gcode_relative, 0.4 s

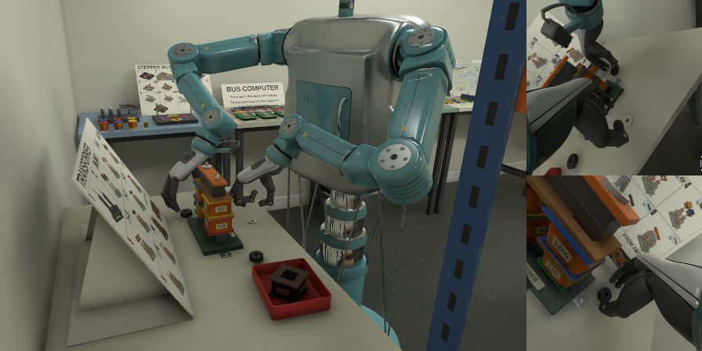R 472 -118 36, 0 0 -100, 100 -2 0, 42, tips 15 18 124, 21 75 125, 4 75 126. L 353 7 40, 0 0 -100, -86 52 0, 17, tips 17 -24 107, 17 -69 108, 6 -44 74. Base. Camera 875 747 451, -56 -75 -34, -80 59 2

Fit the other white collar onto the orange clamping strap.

T1 G91 G1 X0.0 Y0.0 Z0.0 A0.0 B0.0 C0.0 S41.5
T2 G91 G1 X-0.1 Y0.2 Z-13.2 A0.0 B0.0 C0.0 S17.6
